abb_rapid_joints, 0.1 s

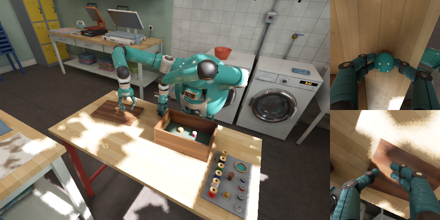R joints 112 95 -81 118 103 -84 99, 441 -317 93, -1 0 -100, 62 -78 -1, 23, tips 0 -21 146, 12 20 147, -12 20 147. L joints 143 12 -98 103 -71 60 -63, 286 -151 23, 2 0 -100, -100 -7 -2, 39, tips 0 28 145, 12 -28 147, -12 -27 146. Torso joints 391. Base. Camera 1074 253 679, -73 -36 -58, -46 89 3
T_ROB_R: MoveAbsJ [111.8,94.7,-81.5,117.7,103.2,-84.3,99.0], vmax, fine, tool0;
T_ROB_R: g_MoveTo 23.5;
T_ROB_R: Set_thumb [0.0,-20.9,145.7];
T_ROB_R: Set_index [11.5,19.5,146.9];
T_ROB_R: Set_middle [-11.5,20.0,146.8];
T_ROB_L: MoveAbsJ [142.8,11.7,-98.4,102.8,-71.1,60.1,-63.3], vmax, fine, tool0;
T_ROB_L: g_MoveTo 38.7;
T_ROB_L: Set_thumb [0.0,28.5,145.0];
T_ROB_L: Set_index [11.5,-27.6,146.7];
T_ROB_L: Set_middle [-11.5,-27.2,146.2];
Set_torso [391.3];
Set_base [0.0,0.0,0.0];

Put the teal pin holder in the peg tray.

T_ROB_R: g_MoveTo 23.7;
T_ROB_R: Set_thumb [0.0,-20.5,145.6];
T_ROB_R: Set_index [11.5,19.6,146.8];
T_ROB_R: Set_middle [-11.5,20.1,146.7];
T_ROB_L: MoveAbsJ [144.3,13.7,-96.1,103.3,-68.9,62.5,-64.3], vmax, fine, tool0;
T_ROB_L: g_MoveTo 23.1;
T_ROB_L: Set_thumb [0.0,18.2,142.0];
T_ROB_L: Set_index [11.5,-18.6,144.7];
T_ROB_L: Set_middle [-11.5,-19.2,144.2];
Set_base [0.2,0.1,0.0];
